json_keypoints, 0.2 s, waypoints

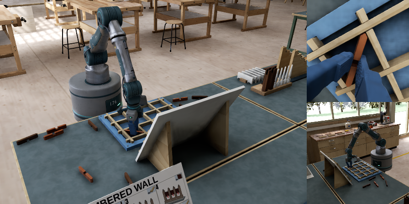R 516 -230 18, 0 3 -100, -38 93 2, 11. Base. Camera 1267 -1145 825, -50 72 -47, 82 57 0
{"arm": {"points": [515.8, -232.9, 138.2, 521.5, -244.1, 17.8, 509.8, -215.6, 18.6]}, "base": [0.0, 0.0, 0.000]}

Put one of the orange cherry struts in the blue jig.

{"arm": {"points": [515.5, -232.7, 132.8, 519.2, -238.9, 12.6, 511.6, -220.4, 13.1]}, "base": [0.0, -0.1, 0.000]}
